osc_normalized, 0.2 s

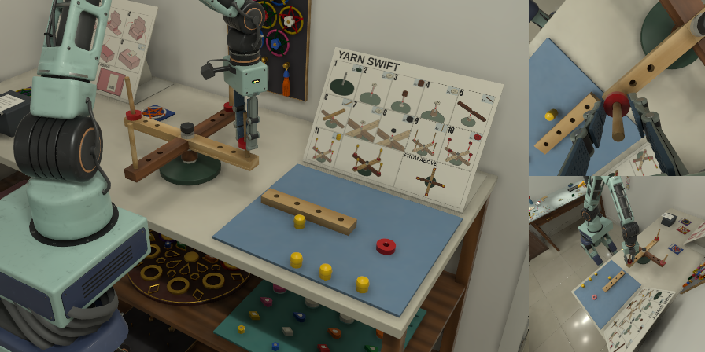R 496 -62 932, 0 0 -100, 51 86 0, 39. Base. Camera -554 -721 1610, 73 43 -54, 50 -86 0

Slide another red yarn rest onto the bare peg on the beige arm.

[0.001, 0.001, -0.123, 0.000, 0.000, 0.000, 0.51, 0.000, 0.000, 0.000]
